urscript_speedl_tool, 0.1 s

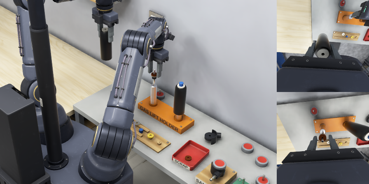R 84 1037 1606, 0 100 0, 71 0 -70, 40. L -125 887 1644, 0 100 0, 71 0 -70, 50. Base. Camera 1240, 1 58 81, 100 -1 0

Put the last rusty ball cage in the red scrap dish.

speedl(in_tool([0.000, 0.000, 0.000, 0.00, 0.00, 0.00]), a=5) # right
rq_move(255) # right
speedl(in_tool([0.000, 0.000, 0.000, 0.00, 0.00, 0.00]), a=5) # left
rq_move(163) # left
set_base([0.000, 0.000, 0.00])
